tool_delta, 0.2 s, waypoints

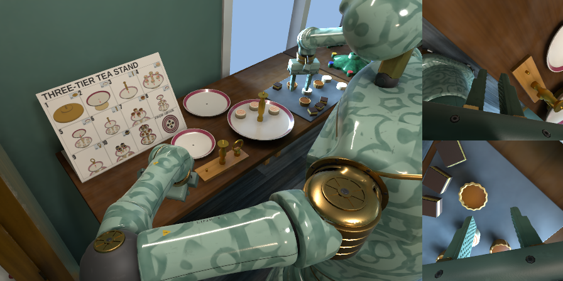R 363 677 1074, 1 100 -1, -100 1 -6, 51. L -71 666 540, 10 91 40, 20 -42 89, 18. Base. Camera 752, 0 67 74, 100 0 0

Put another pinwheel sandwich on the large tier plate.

R465461503500499475500 L500500500 B500500500
